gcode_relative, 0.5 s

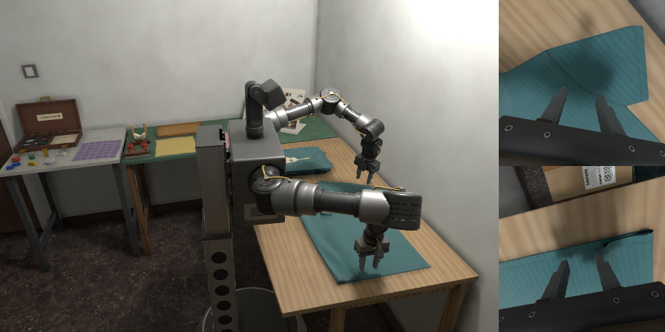R 428 -254 48, 0 0 -100, -99 -10 0, 42. L 597 271 92, -2 14 -99, 60 -79 -12, 47. Base. Camera -64 -1235 1044, 6 87 -48, 100 -9 -4

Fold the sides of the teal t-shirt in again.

T1 G91 G1 X55.1 Y8.5 Z21.0
T2 G91 G1 X43.8 Y2.5 Z-12.0 A6.4 B-9.9 C8.5 S43.7
